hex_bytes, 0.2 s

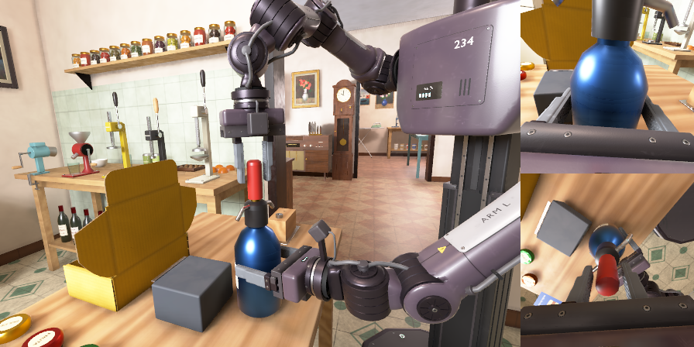R -15 95 481, 0 100 0, 95 0 30, 40. L -14 268 479, -79 9 61, 61 0 79, 90. Base. Camera 1126, -1 19 98, 100 4 0

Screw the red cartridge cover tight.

8038007F98018007F1FFF80080080080080080046B800800800
